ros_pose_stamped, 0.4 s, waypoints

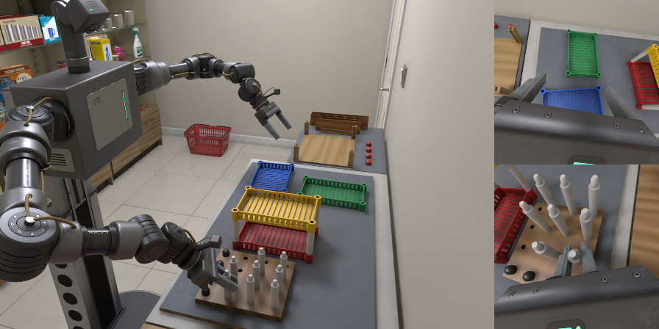R 584 -288 81, 66 25 -71, 36 -93 0, 18. L 613 399 237, 68 -18 -71, -26 -97 0, 110. Base. Camera 788 -986 781, -20 87 -45, 98 22 -1
right_pose: {position: {x: 0.5840, y: -0.2883, z: 0.0814}, orientation: {x: -0.908, y: -0.169, z: -0.377, w: 0.069}}
right_gripper: {position: 0.0183}
left_pose: {position: {x: 0.6133, y: 0.3991, z: 0.2370}, orientation: {x: 0.916, y: -0.119, z: 0.379, w: 0.049}}
left_gripper: {position: 0.1100}
base: {forward: 0.0000, left: 0.0000, turn_left: 0.000}

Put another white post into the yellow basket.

right_pose: {position: {x: 0.6301, y: -0.2406, z: 0.2064}, orientation: {x: -0.914, y: -0.128, z: -0.381, w: 0.050}}
right_gripper: {position: 0.0003}
